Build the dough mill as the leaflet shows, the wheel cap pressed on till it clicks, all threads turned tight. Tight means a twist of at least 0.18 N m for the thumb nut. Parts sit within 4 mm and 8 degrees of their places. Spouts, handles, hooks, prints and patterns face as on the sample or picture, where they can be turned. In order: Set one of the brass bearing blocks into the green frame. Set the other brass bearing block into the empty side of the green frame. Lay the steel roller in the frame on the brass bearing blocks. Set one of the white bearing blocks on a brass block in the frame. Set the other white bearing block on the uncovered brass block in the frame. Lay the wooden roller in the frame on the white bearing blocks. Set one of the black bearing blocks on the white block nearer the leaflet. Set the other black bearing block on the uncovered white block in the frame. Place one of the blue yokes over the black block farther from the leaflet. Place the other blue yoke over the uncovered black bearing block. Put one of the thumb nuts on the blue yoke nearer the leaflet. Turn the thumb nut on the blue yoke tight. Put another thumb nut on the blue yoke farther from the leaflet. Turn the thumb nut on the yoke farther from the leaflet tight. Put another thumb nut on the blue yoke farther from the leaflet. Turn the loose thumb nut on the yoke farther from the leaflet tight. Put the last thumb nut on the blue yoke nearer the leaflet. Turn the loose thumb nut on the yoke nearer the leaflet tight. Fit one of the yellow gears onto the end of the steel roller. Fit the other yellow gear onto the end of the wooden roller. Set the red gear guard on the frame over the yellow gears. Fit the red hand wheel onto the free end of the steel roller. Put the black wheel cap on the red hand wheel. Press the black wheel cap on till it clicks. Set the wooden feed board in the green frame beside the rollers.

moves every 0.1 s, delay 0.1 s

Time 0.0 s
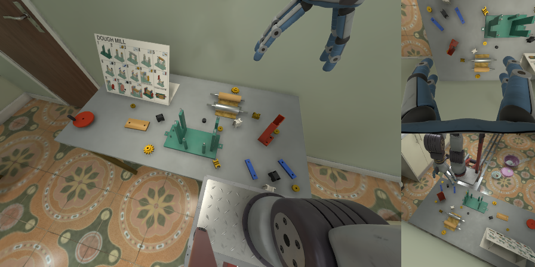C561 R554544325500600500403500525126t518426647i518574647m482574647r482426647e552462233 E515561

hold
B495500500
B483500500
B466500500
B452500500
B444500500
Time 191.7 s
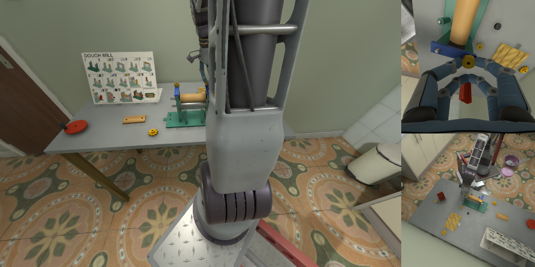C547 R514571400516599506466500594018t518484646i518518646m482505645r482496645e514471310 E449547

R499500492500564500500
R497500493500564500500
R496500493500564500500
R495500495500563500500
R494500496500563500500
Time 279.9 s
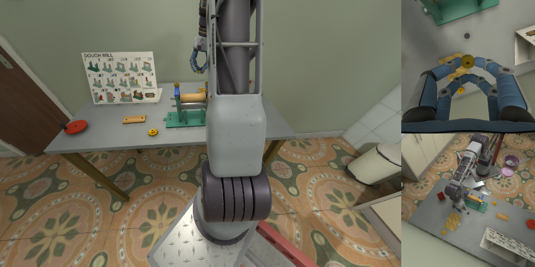C547 R499570432484599497402484512018t519483645i518517646m482506645r482497646e514488342 E449547

R476490460509450501500
R476490457509451501500
R476490455509451501500
R475490452509451501500
R474490450508451501500
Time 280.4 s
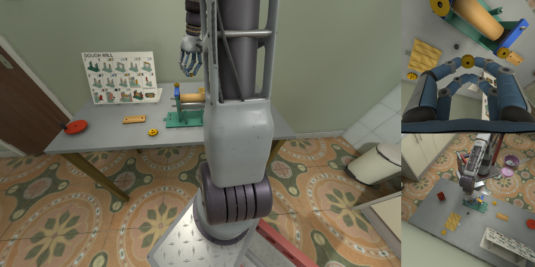C547 R487565411483599499429487431018t519483645i518517646m482506645r482497646e511476322 E449547

R473491449508454500500
R474494450507459500500
R477503457505471500500
R483513467503483501500
R490517481501492501500t499525488i501462478m500465476r500536473
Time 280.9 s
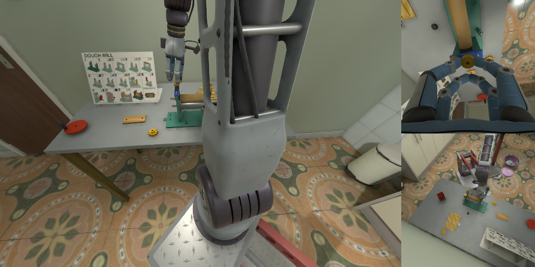C547 R474563386483599500494499400018t519483645i518517646m482506645r482497646e510469302 E449547

R496514493t499519492i501470485m500473483r500529481
R499508500t500513495i501478491m500480490r500521488
Ri501478491
Ri501478491
Ri501478491m500479489
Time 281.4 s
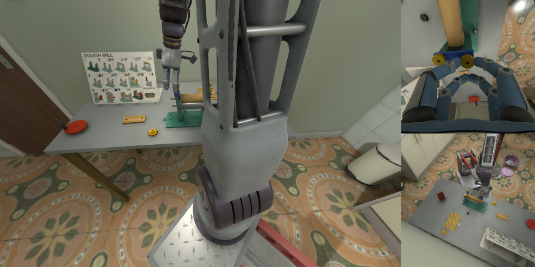C547 R471568381482598500502500400019t518482646i518517646m482507646r482497646e510469300 E449547

hold
hold
R500501500
hold
R501502500
R501503500
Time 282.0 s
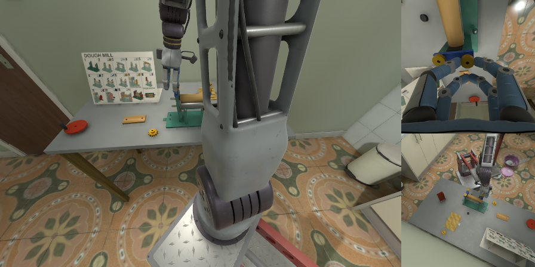C547 R471569381482598500501500400019t519482646i518517646m482507646r482497646e510469300 E449547

R500505500
R500506500
R500505500
R500504500
Rt500516493i501476489m500477487r500524486
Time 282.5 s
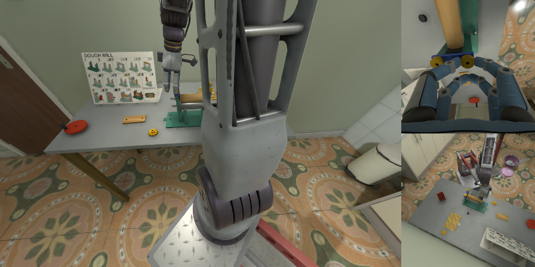C547 R471571381482598500501500400019t519482646i518517646m482507646r482497646e510469301 E449547

Ri501476489
Rt500519492i501471486m500473484r500528482
Rt500523490i501467482m500469480r500532478
R500501501500504500500t500527486i501461476m500463473r500537471
R501501503500523500500t500530484i501458473m500460469r500540467
R501500505500545500500t500531483i501456471m500459468r500541465
R503500506500555500500i501456471
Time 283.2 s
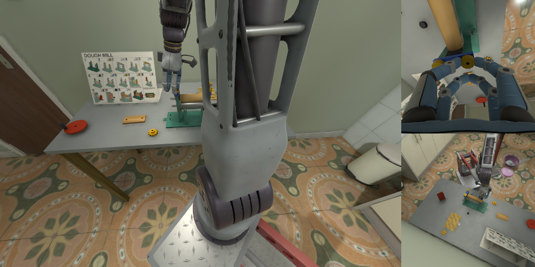C547 R471571382483598503481500402018t518482646i518517646m482506645r482497646e510469300 E449547

R504500506500556500500
R505500505500555500500
R505500504500555500500
R506500503500555500500
R507500502500555500500
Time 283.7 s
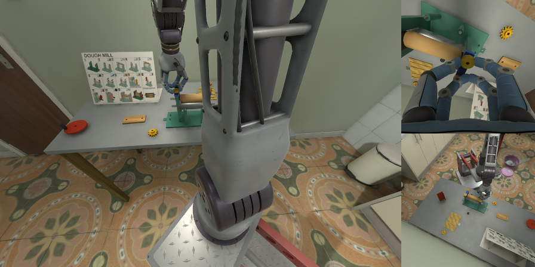C547 R474571385493598516408500460018t518482646i518517646m482506645r482497646e510468297 E449547

R507500501500556500500
R507500499500557500500
R507501498500558500500
R506500496500559500500
R506500495500560500500
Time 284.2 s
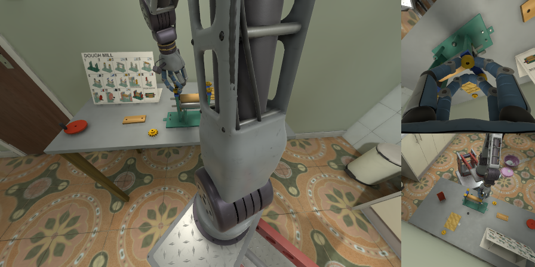C547 R478571385510598514416500555018t518482646i518517646m482506645r482497646e508469299 E449547

R504501494500560500500
R503500493500560500500
R502500493500560500500
R500501493500561500500
R498501493500561500500
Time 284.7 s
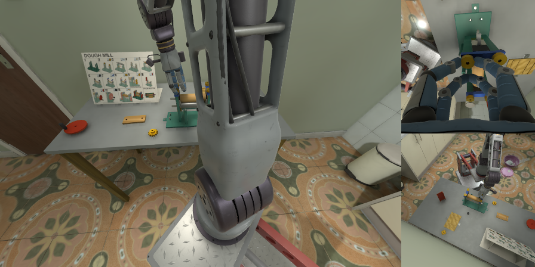C547 R480571381518598498506501600018t518482646i518517646m482506645r482497646e505470304 E449547

R497500493501560500500
R495500494501560500500
R494500495500560500500
R494500497500561500500t500528485i500460475m500463472r500538470
R493500498500560500500t500531483i500456471m500460468r500541465
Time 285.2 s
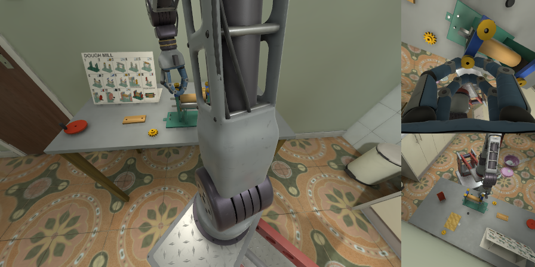C547 R477571378508598484590500544018t518482646i518517646m482506645r482497646e505471308 E449547

R492500499500560500500
R493500501500560501500t500530484i500458473m500461470r500540467
R493500503500560500500t500529484
R494500504500560500500t500531483i500456471m500460468r500541465
R495501505500560500500
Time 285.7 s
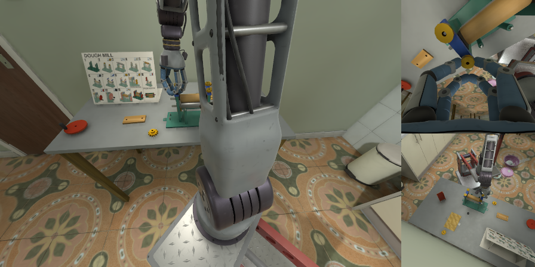C547 R473571378490598485583500444018t518483645i518517646m482506645r482497646e507471307 E449547

R496500505501552500500
R498500503500530500500
Rt500530484i500458473m500461470r500540467
R500500500500501500500t500524488i500465480m500467478r500534475
Rt501517493i500473487m500475485r500526483
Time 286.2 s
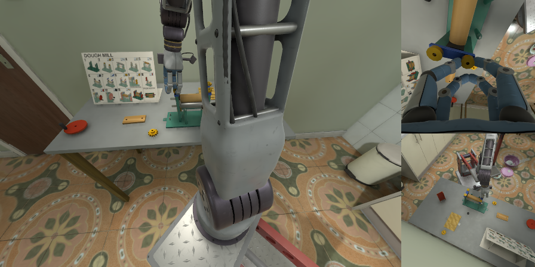C547 R472571380484598493538500408018t518482646i518517646m482506645r482497646e509470303 E449547

Rt501513495i500478491m500480490r500521488
Rt500493500i500511500
Rt499489499i500509499m500480489
Rt498487499i500509498
Rt499496500i500507500
Rt501503501i500501501
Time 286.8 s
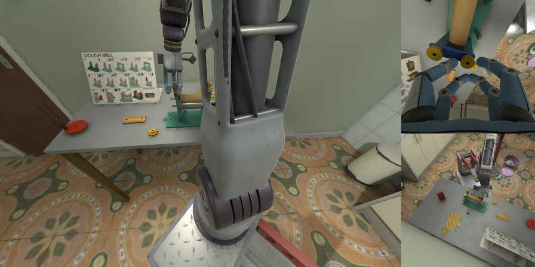C547 R472571380484598493539500408037t517472645i518525645m482507646r482497646e509470303 E449547

Ri500499502
Rt501504501i500497501
hold
hold
hold
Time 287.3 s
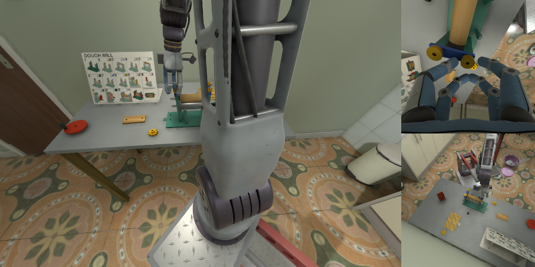C547 R472571380484598493539500408033t518476646i518525646m482507646r482497646e509470303 E449547

R501500498500478500500
R503500496500455500500
R504500496500442500500
R505499496500441500500
R506500497500441500500
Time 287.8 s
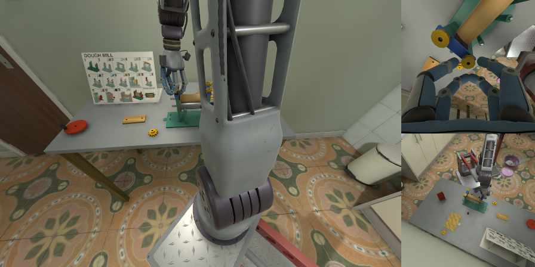C547 R473571378490598485584500446033t518476646i518525646m482507646r482497646e508471306 E449547

R508500498500441500500
R508501499500441499500
R507500501500441499500
R506500503500441500500
R506499504500441500500
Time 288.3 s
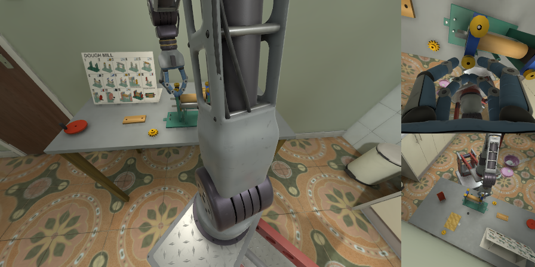C547 R477571378508598484590500544033t518476646i518525646m482507646r482497646e505471308 E449547

R506499505500441500500
R505500506500442500500
R503501506500442500500
R501500507500441500500
R499500508500441500500
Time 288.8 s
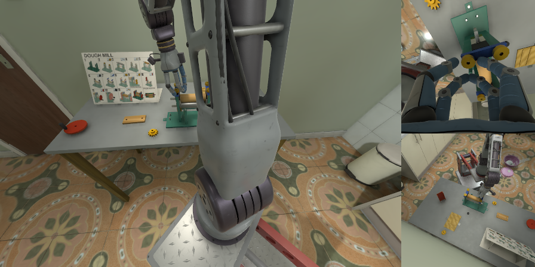C547 R480571381517599499508500600033t518476646i518525646m482507646r482497646e505471305 E449547

R498500507500441500500
R497500506500441500500
R496499506500441500500
R495500505500443500500
R494500504500444500500
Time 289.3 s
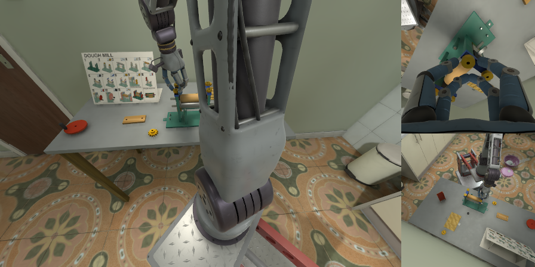C547 R478571385510599514419500558033t518476646i518525646m482507646r482497646e507469300 E449547

R494500502500445500500
R493500501500445500500
R493500499500446500500
R493500499501446500500
R494500497500446500500
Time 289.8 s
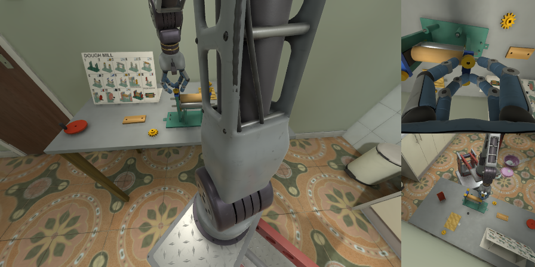C547 R474571386494599516406500467033t518476646i518525646m482507646r482497646e510468297 E449547

R495500496500445500500
R496500495500444500500
R496500494500442500500
R497500495500451500500
R498500497500472500500
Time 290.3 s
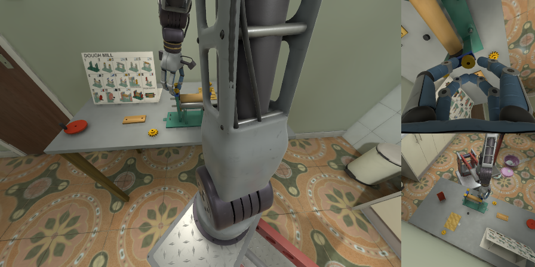C547 R471571383483599504474500403033t518476646i518525646m482507646r482497646e510469300 E449547

hold
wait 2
Rt500503500i500498500m500499501r500499501
Rt500505500i500496500m500498501r500498501
Rm500498500
Rt500505500i500496500
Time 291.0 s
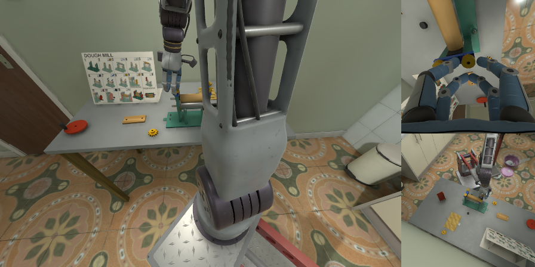C547 R471571382483598502489500401028t518479646i518523646m482508647r482494647e510469301 E449547

Rt500505500i500496500
R500500500500504500500t500499500i500496500r500502499
R501500503500523500500t500512495i500483494m500483491r500519490
R503500505500544500500t500524488i500467483m500467478r500535476
R504500506500555500500t500533481i500456471m500457464r500544463
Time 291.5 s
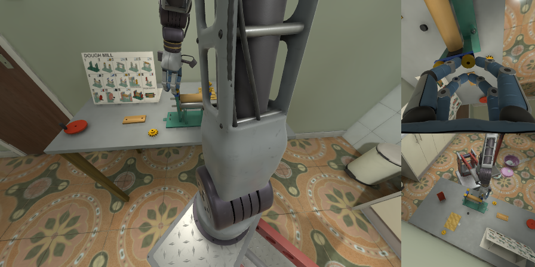C547 R471571383483599504477500403021t518482646i518519646m482506646r482494647e510469300 E449547

R505499505500556500500m500457465
R506499504500555500500
R506499503500555500500m500458466
R506499502500554500500
R507499500500554500500
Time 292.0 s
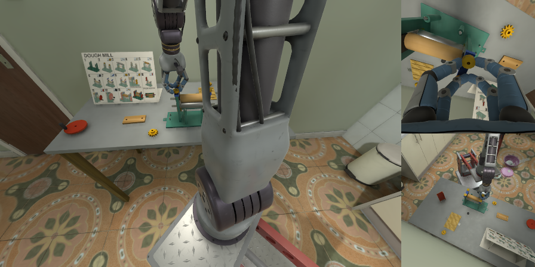C547 R474571386493599516407500463018t518484645i518518646m482505645r482496646e510468297 E449547

R507499499500555500500
R507499498500556500500
R506499496500556500500
R505499495500558500500
R504499494500559500500
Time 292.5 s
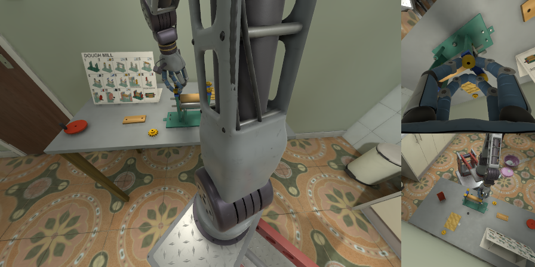C547 R478571385509598515416500555018t518484645i518518646m482505645r482496646e508469299 E449547

R503500494500559500500
R502499493500559500500
R500499493500559500500
R498499493500559501500
R497499493500559501500
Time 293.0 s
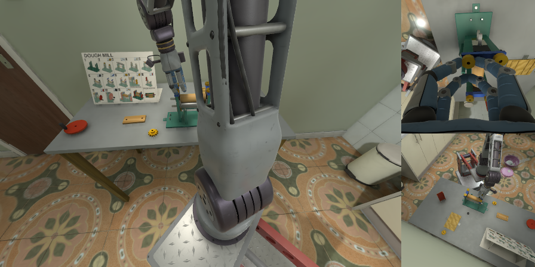C547 R480571381518598499503500600018t518484645i518518646m482505645r482496646e505470304 E449547

R496499494500559501500
R495499495500559500500
R494499496500559500500
R493499498500559500500
R493499499500559500500
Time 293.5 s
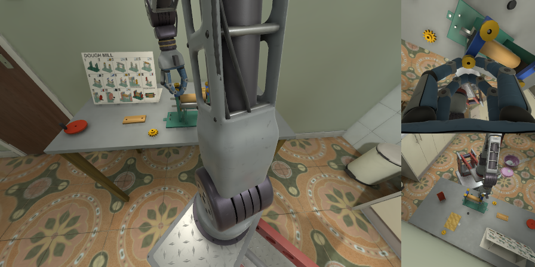C547 R477571378509598485587500549018t518484645i518518646m482505645r482496646e505471308 E449547

R493499500500559500500
R493499502501559500500
R493499504501559500500
R494499505500559500500
R496499506500559500500
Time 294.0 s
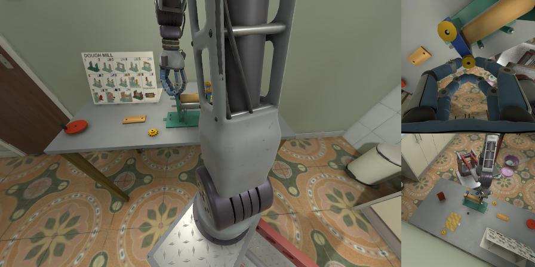C547 R473571378492598485587500450018t518484645i518519646m482505645r482496646e507471307 E449547

R497499505500549500500
R499499503501527500500
hold
R500499500500501500500
R500499500500500500500
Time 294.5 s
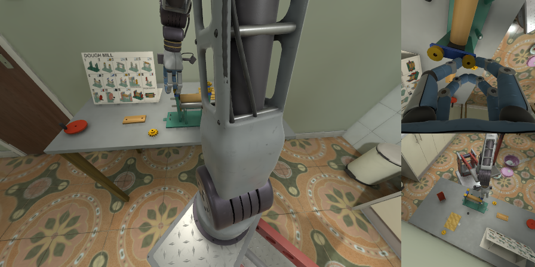C547 R471571380484598493538500408018t518484645i518518646m482505645r482496646e509470304 E449547

Rt500497499i500492496
Rt500484499i500510499
Rt500482499i500509499
Ri500511499r500543464
Rt500502501i500504501
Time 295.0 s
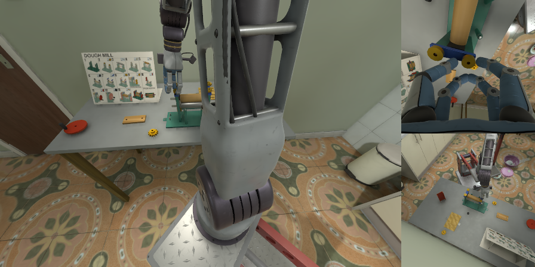C547 R471571380484598493538500408037t518471645i518524645m482505645r482496646e509470304 E449547

Rt500508502i500499502
Rt500508502i500496502
hold
hold
hold
